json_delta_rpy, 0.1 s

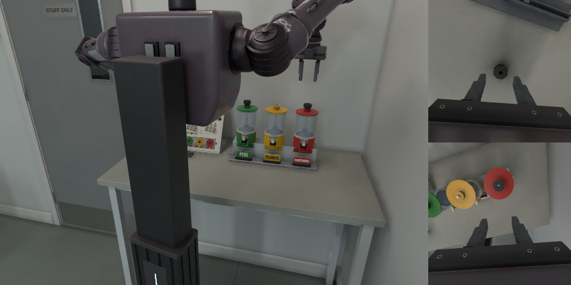R 561 -248 1261, 0 0 -100, 0 -100 0, 45. L 322 308 921, 0 0 -100, 37 -93 0, 51. Base. Camera -650 -433 1491, 82 41 -39, 44 -90 -2

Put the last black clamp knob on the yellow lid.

{"left": {"position": {"x": 1.4, "y": 0.0, "z": -9.0}}}
